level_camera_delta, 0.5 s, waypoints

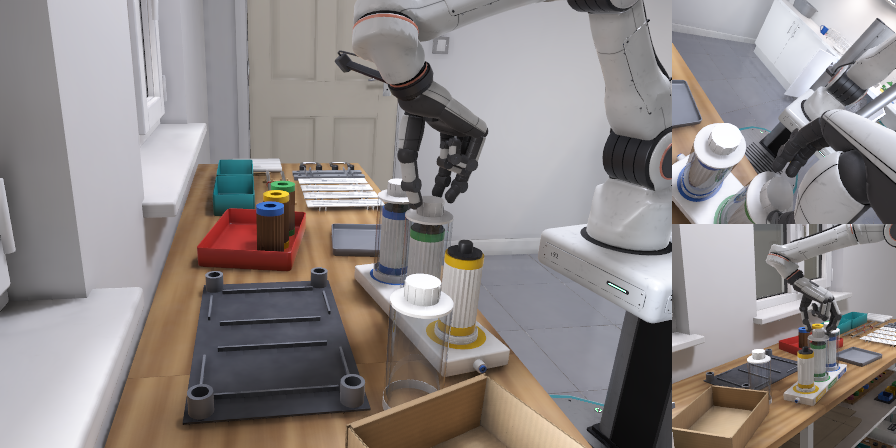R 164 253 885, 0 100 2, 82 -1 57, 51, tips 14 29 176, 35 99 178, 9 104 178, -14 59 83, -31 58 75. Base. Camera 484, 1 33 94, 100 -3 0

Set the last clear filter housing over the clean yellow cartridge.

R498470491499437499512t507495501i498509500m500504500r500499508l501497507 B500500500
